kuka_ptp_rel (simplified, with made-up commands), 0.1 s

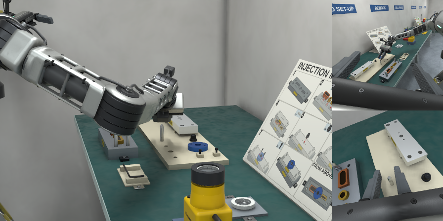R joints 50 53 -63 106 -93 38 -26, 491 -100 86, 38 73 -57, 89 -46 0, 28. L joints -13 38 60 128 -41 90 -58, 253 288 318, 34 -94 -7, -89 -29 -35, 110. Torso joints 377. Base. Camera -229 -1406 471, 48 85 -24, 87 -49 0

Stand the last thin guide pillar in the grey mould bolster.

R: PTP_REL {A1 -0.77, A2 -0.36, A3 -0.22, A4 -0.71, A5 -0.04, A6 -0.68, A7 -0.92}
